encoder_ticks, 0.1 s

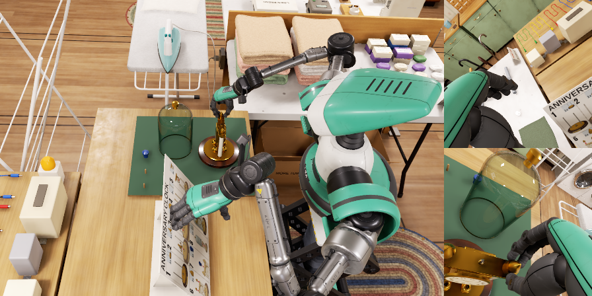R joints 79 118 -89 136 58 -48 49, 339 -435 187, -1 0 -100, 96 -29 -1, 13, tips 13 32 124, 24 61 126, 6 59 125, -10 41 57, -22 41 51. L joints 89 53 -36 113 73 -115 45, 435 239 491, 0 0 -100, -100 0 0, 96, tips 15 12 123, 21 -106 124, 4 -106 125, -13 -107 122, -28 -104 102. Torso joints 292. Base. Camera 473 801 1336, -8 -67 -73, -100 4 7
2948,3390,1031,3594,2706,1499,2605,13,13,32,124,24,61,126,6,59,125,-10,41,57,-22,41,51,3062,2655,1640,3338,2884,743,2557,96,15,12,123,21,-106,124,4,-106,125,-13,-107,122,-28,-104,102,292,0,0,2048

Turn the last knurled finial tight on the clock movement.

2958,3305,1035,3626,2578,1254,2987,0,16,42,121,23,54,123,6,55,124,-10,43,56,-21,41,51,3062,2655,1640,3336,2884,743,2556,96,15,12,123,21,-106,124,4,-106,125,-13,-107,122,-28,-104,102,293,0,0,2048
